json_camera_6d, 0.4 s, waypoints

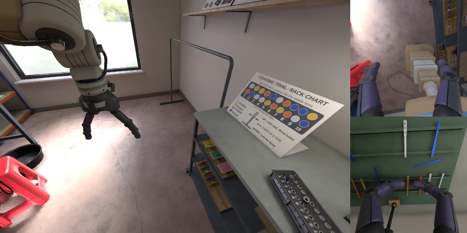R 723 340 343, 0 80 60, -21 -58 78, 14, tips 0 -16 130, 0 15 131. L -191 57 392, 0 81 59, 100 -2 3, 126, tips 0 75 146, 0 -74 147. Base. Head -2 36. Camera 1336, 0 -81 -59
{"right": {"position": [0.723, 0.340, 0.343], "rotation": [-0.977, 0.128, -0.169, -0.212, -0.583, 0.784], "gripper": 0.014, "thumb": [0.000, -0.016, 0.130], "index": [0.000, 0.015, 0.131]}, "left": {"position": [-0.191, 0.057, 0.392], "rotation": [-0.032, -0.590, 0.807, 0.999, -0.020, 0.026], "gripper": 0.126, "thumb": [0.000, 0.075, 0.146], "index": [0.000, -0.074, 0.147]}, "base": [0.000, 0.000, 0.000], "head": [-0.032, 0.631]}

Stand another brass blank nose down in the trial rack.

{"right": {"position": [0.722, 0.351, 0.350], "rotation": [-0.977, 0.129, -0.168, -0.212, -0.583, 0.784], "gripper": 0.014, "thumb": [0.000, -0.016, 0.130], "index": [0.000, 0.015, 0.131]}, "left": {"position": [-0.191, 0.057, 0.392], "rotation": [-0.032, -0.591, 0.806, 0.999, -0.019, 0.026], "gripper": 0.126, "thumb": [0.000, 0.075, 0.146], "index": [0.000, -0.074, 0.147]}, "base": [0.000, 0.000, 0.000], "head": [-0.032, 0.631]}
